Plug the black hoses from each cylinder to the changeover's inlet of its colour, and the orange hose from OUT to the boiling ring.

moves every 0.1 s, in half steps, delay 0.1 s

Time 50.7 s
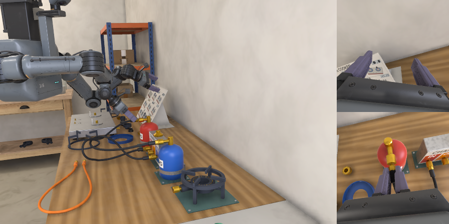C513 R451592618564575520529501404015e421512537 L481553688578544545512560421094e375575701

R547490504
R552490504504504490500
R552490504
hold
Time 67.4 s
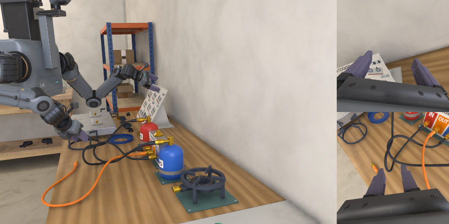C513 R401593537519569570597500474039e337517440 L482553688578544545512560421094e374574701

R430572534498484501500
R437576542498492501500
R451568543498496501500e551528507
R464558537498496501500e553526508
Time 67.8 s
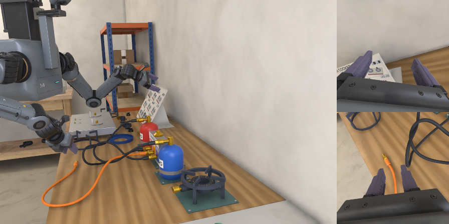C513 R386608544511570571599500485039e342521440 L482553688578544545512560421094e375574701

R476542525
R483530520
R489516511
hold
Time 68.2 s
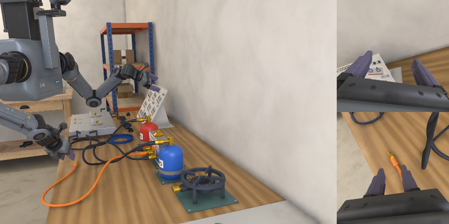C513 R381617550509570570599500486039e351526442 L482553688578543545512560421094e374574701

hold
hold
R504506520
R509514542498502501500
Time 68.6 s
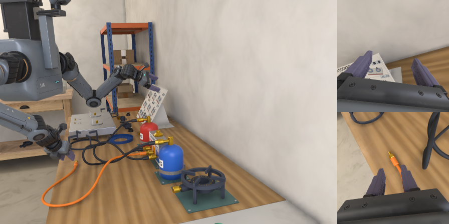C513 R381617550510571570599500486039e351527442 L482553688578544545512560421094e374574701

R515524555498504501500
R513532555
R509538542499502498500
R505538526
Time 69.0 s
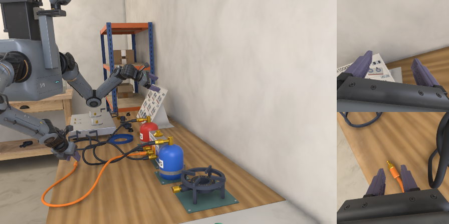C513 R384623562511571570599500485039e364535447 L482553688578543545512560421094e374574701

R503532512
R502522506
R501510502
hold
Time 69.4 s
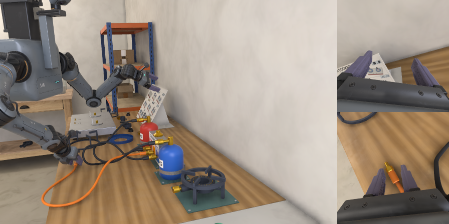C513 R384629565511571569599500484039e369541451 L482553688578543545512560421094e374574701

hold
R500500500500500500462
R500500500
hold
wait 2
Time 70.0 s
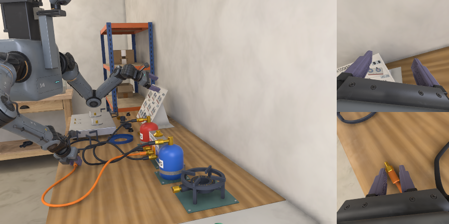C513 R384629565511571569599500484024e369541451 L482553688578544545512560421094e374574701

hold
hold
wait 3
R498482490501500502500
R497464477
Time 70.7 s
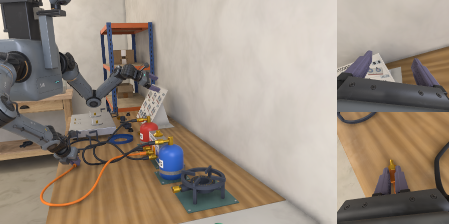C513 R384629565511571569599500484015e369541451 L482553688578544545512560421094e374574701

R498450460500502500500
R500442448500504500500
R506440432500508500500
R512440421502512499500
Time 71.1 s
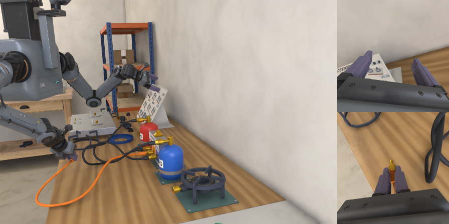C513 R384619557512571569598500483015e359532445 L482553688578543545512560421094e374574701

R516442415503514501500
R517446412503516501500
R521450413502516499500
R525454411502514499500
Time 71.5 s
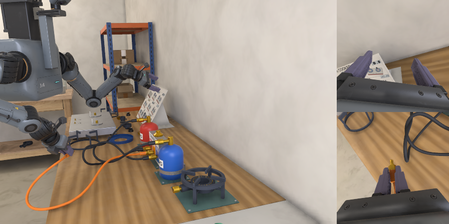C513 R387606538519570569596501472015e333518440 L482553688578544545512560421094e374574701

R533458410500514500500e419480515
R542462410500516500500e438488513
R549468412500520500500e457494512
R553476410500524500500e469498509
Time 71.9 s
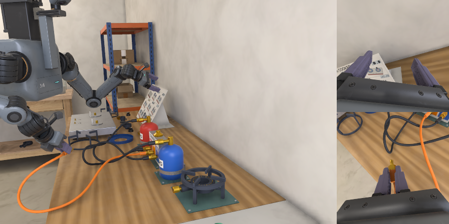C513 R394597518528570566592500461015e314513443 L482553688578544545512560421094e375574701

R560482411500528500500
R565486413498530501500
R569490416498530501500
R572494419497528499500
